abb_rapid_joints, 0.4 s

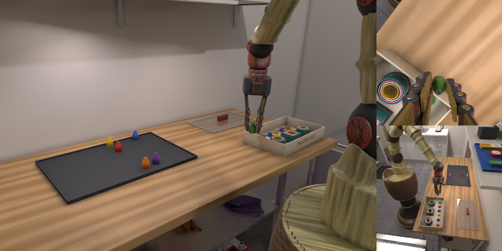R joints 54 13 32 89 0 47 -163, 368 -453 91, -1 1 -100, 94 34 0, 22. Torso joints 249. Base. Camera 130 565 446, 41 -85 -33, -90 -45 2
MoveAbsJ [53.6,13.1,32.0,88.7,0.2,46.7,-163.5], vmax, fine, tool0;
g_MoveTo 22.2;
Set_torso [249.2];
Set_base [0.0,0.0,0.0];

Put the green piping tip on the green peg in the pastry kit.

MoveAbsJ [53.2,12.5,32.1,89.3,0.1,46.5,-163.0], vmax, fine, tool0;
g_MoveTo 12.8;
Set_base [-5.2,-63.8,0.0];
